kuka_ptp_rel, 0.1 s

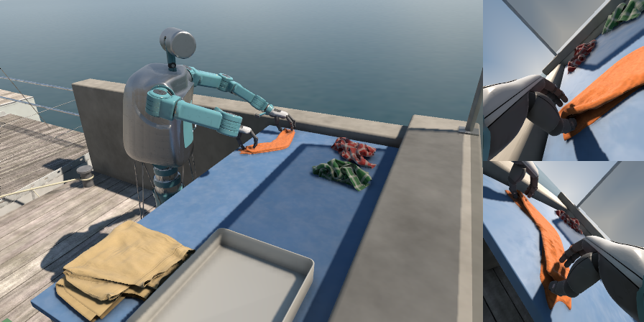R joints 85 6 -107 116 22 -107 117, 442 14 23, 26 -2 -97, 96 -11 26, 44, tips 15 17 124, 21 77 125, 4 76 125. L joints 73 52 -83 95 18 -33 65, 647 231 24, 37 -10 -92, -89 23 -39, 39, tips 15 -21 123, 21 -75 125, 4 -76 125. Torso joints 233. Base. Camera 529 -1573 752, -7 89 -46, 100 6 -3

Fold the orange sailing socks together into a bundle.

R: GRIP(45.6)
R: SET_index({index_x 0.2, index_y -0.9, index_z 0.1})
L: PTP_REL {A1 0.02, A2 -0.01, A3 -0.02, A4 -0.05, A5 0.04, A6 0.03, A7 -0.02}
L: GRIP(49.0)
L: SET_thumb({thumb_x 0.1, thumb_y 2.2, thumb_z 0.1})
